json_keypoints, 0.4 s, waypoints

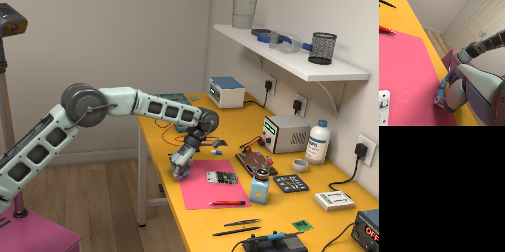R 619 491 3, 0 1 -100, -28 -96 -1, 0, tips 15 32 90, 16 45 91, 6 38 54, -9 35 48, -18 35 44. Camera 1145 -480 702, -42 81 -41, 87 49 6
{"arm": {"points": [618.6, 490.0, 122.8, 621.6, 500.3, 2.9, 616.1, 481.1, 2.7], "thumb": [14.8, 31.6, 90.5], "index": [16.2, 45.3, 91.4], "middle": [5.7, 37.6, 54.0], "ring": [-8.7, 35.1, 48.4], "little": [-18.1, 34.8, 43.7]}}

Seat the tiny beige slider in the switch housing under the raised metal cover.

{"arm": {"points": [629.8, 489.9, 137.3, 631.6, 501.3, 17.5, 630.7, 481.4, 17.2], "thumb": [15.3, 34.9, 88.0], "index": [16.6, 41.8, 89.2], "middle": [5.7, 37.6, 53.9], "ring": [-8.8, 35.2, 48.3], "little": [-17.8, 34.8, 43.5]}}
